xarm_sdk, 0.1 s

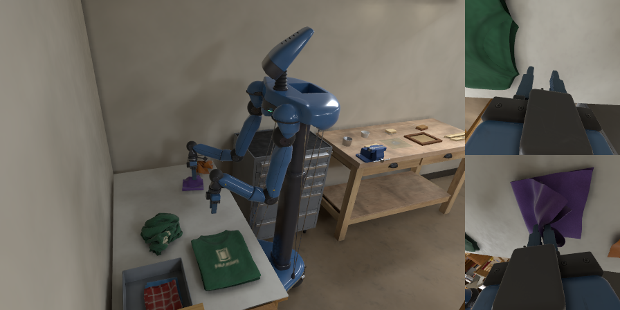R 466 -317 62, 0 36 -93, -9 -93 -36, 10. L 416 125 127, 7 -2 -100, 1 -100 2, 35. Base. Camera 666 1447 1206, -23 -85 -48, -97 24 3
right.set_servo_cartesian([466.0, -317.0, 61.8, -159.1, 1.9, -4.8])
right.set_gripper_position(92)
left.set_servo_cartesian([416.4, 124.5, 126.6, 178.7, -4.2, 0.4])
left.set_gripper_position(319)
base.move(0.0, 0.0, 0.0)

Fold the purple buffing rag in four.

right.set_servo_cartesian([465.8, -331.3, 49.2, -154.6, 2.2, -4.7])
right.set_gripper_position(72)
left.set_servo_cartesian([416.6, 124.6, 126.5, 178.7, -4.2, 0.4])
base.move(0.0, -0.1, 0.0)
